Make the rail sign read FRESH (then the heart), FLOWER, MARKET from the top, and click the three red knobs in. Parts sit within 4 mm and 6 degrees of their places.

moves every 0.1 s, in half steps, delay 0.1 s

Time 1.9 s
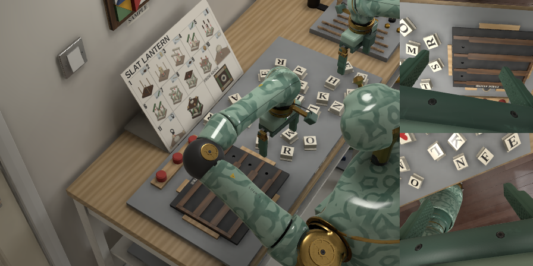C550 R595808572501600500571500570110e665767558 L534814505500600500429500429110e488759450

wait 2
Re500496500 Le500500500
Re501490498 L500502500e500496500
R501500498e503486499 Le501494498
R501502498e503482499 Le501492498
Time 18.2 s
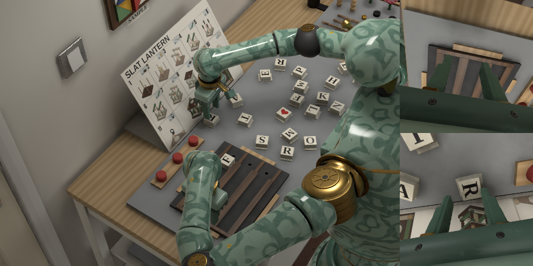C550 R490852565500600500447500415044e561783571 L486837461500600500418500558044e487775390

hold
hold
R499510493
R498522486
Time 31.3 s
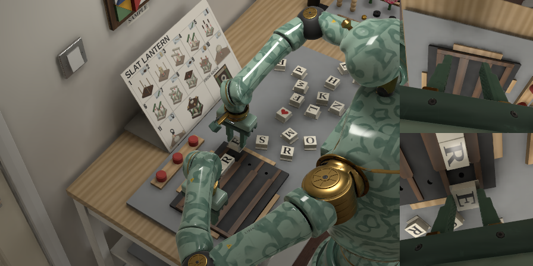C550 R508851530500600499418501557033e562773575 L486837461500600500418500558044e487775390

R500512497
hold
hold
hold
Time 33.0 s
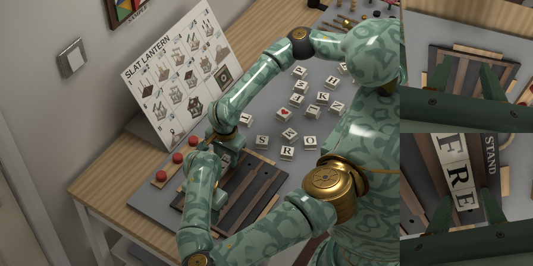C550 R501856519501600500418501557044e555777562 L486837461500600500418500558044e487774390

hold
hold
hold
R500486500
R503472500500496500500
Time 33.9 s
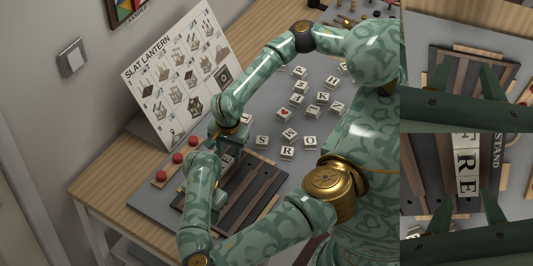C550 R504850521501600500406501535044e556775566 L486837461500600500418500558044e487774390

R548500534500404497500
R548500534500402497500
R548500534500400497500
R547500535500400497500
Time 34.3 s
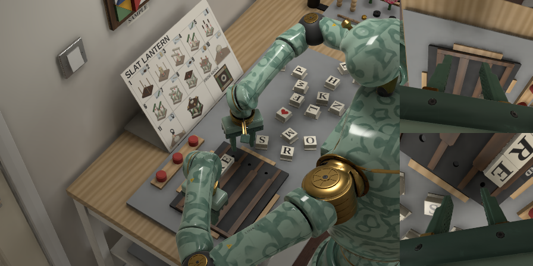C550 R514850529501600500407501464044e564778577 L486837461500600500418500558044e487774390

R547500535500402497500
R546502534499404499500
R540510528499416499500
R532518522499434499500
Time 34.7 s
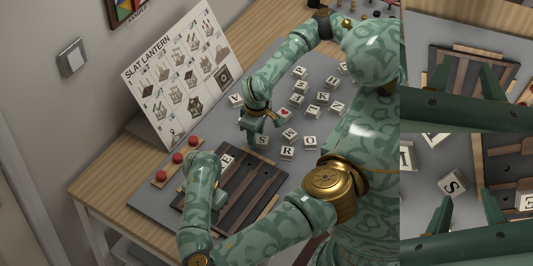C550 R525851537500600500461500408044e577783587 L486837461500600500418500558044e487774390

R521516513500458500500
R512510507500478500500
hold
hold
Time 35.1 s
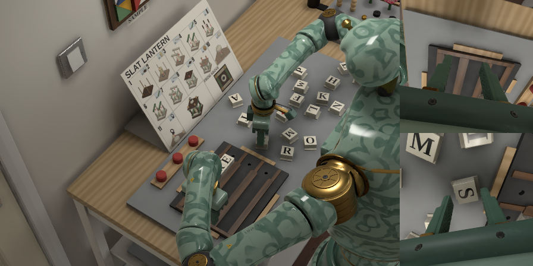C550 R528853539500600500482500402044e580785589 L486837461500600500418500558044e487774390

hold
R500510500501498499500
R501522499
R501522499
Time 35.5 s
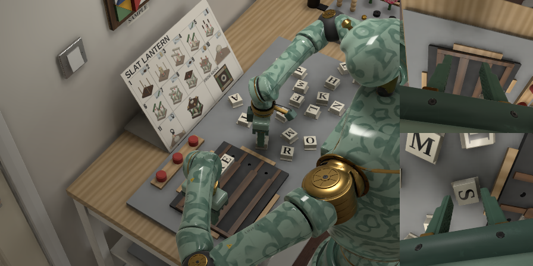C550 R528855539501600500482500402044e580786589 L486837461500600500418500558044e487774390

R501514499
R501508499
hold
hold
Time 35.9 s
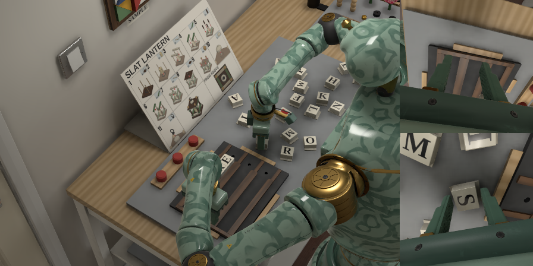C550 R528858539501600500482500402044e580788588 L486837461500600500418500558044e487774390

R500498500500500500460
R500498500500500500460
R500498500501500501460
R500498500501500501490
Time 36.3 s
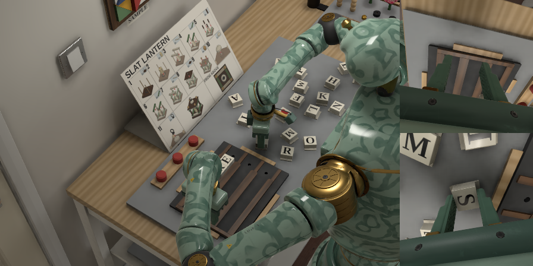C550 R528858539500600501482501402033e580788588 L486837461500600500418500558044e487774390

R503500500500500500490
R503500500500500500490
hold
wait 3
R500478500
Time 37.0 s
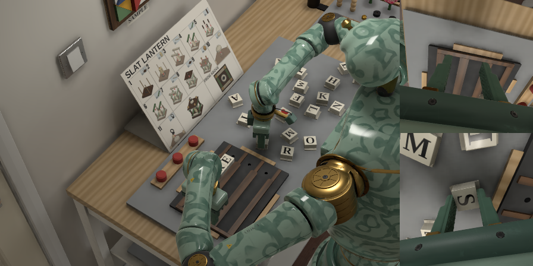C550 R528858539500600501482501402033e580788588 L486837461500600500418500558044e487774390

R499458499500502500500
R496456496499514499500
R490464493499530499500
R479478489499556501500
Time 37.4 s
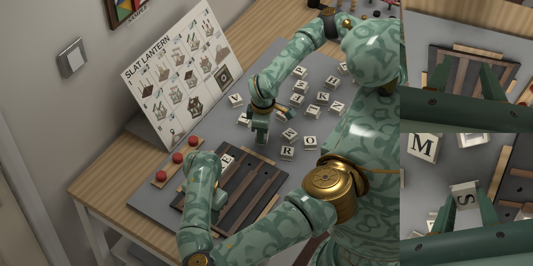C550 R528850539501600500475500403033e579783589 L486837461500600500418500558044e487774390

R474490486500578503500
R468496483499592501500
R465498481499600501500
R464498482500602503500
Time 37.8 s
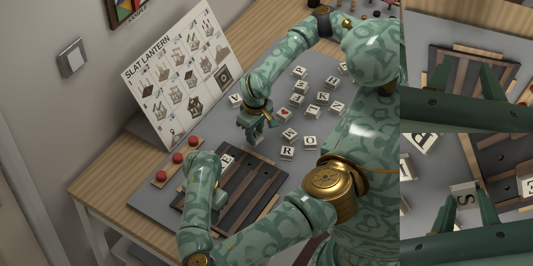C550 R521848536501600499424500435033e574779586 L486837461500600500418500558044e487775390

R465498483501602501500
R464498482499604501500e468476472
R465498481499602501500
R468496483499592501500
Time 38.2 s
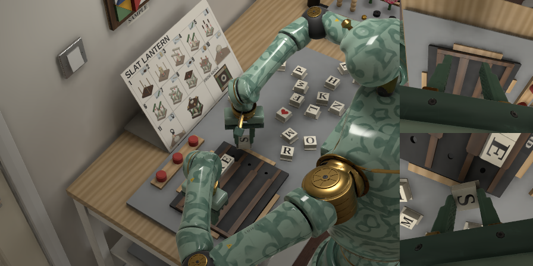C550 R512848531501600499401501517033e565773578 L486837461500600500418500558044e487775390

R474500486500576503500
R483514491501552501500
R490526495500532500500
R496522498
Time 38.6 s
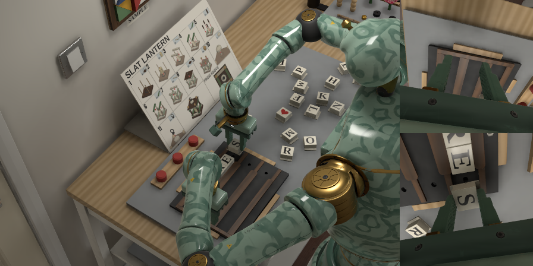C550 R508850529501600499416501554033e562773575 L486837461500600500418500558044e487774390

R500512500500504500500
hold
hold
hold
R501506501499498501500
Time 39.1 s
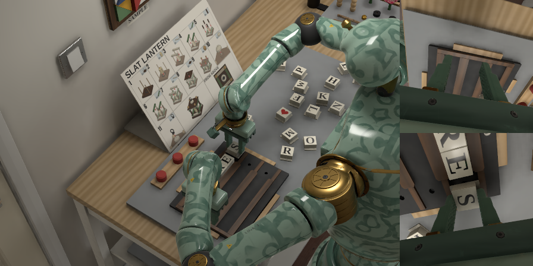C550 R508853529501600499418501558033e561775574 L486837461500600500418500558044e487774390

R501514501497498503500
R501514499
R499508496499500501500
R489502483
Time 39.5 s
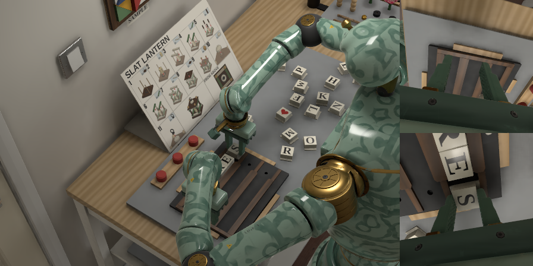C550 R508855529500600498418501557033e562777574 L486837461500600500418500558044e487775390

R480500470
R472500461
R470498457
R477498467
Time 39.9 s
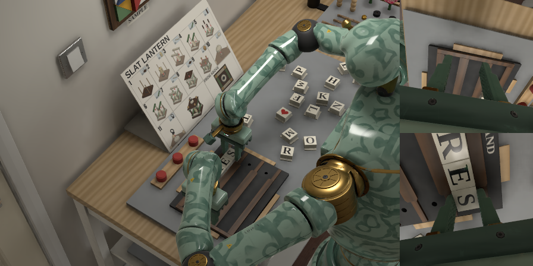C550 R504856523500600497418502557033e558778569 L486837461500600500418500558044e487775390

R488498484501500501511
R497498494
hold
hold
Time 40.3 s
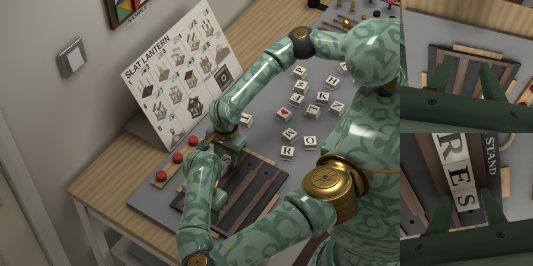C550 R501856519500600498418501557044e556778564 L486837461500600500418500558044e487775390

hold
hold
R500484500
R503472503500502500500
R522472518500510500500
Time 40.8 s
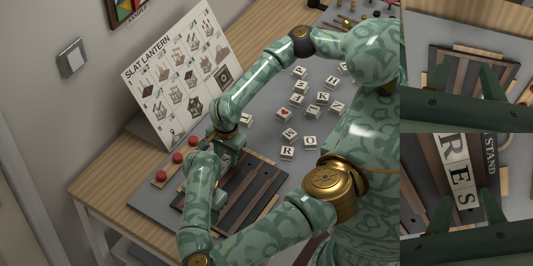C550 R501853519499600498418501557044e556777564 L486837461500600500418500558044e487775390

R544480538497522500500
R565488560497534500500
R581496575499542499500
R589500581500546497500e571472581
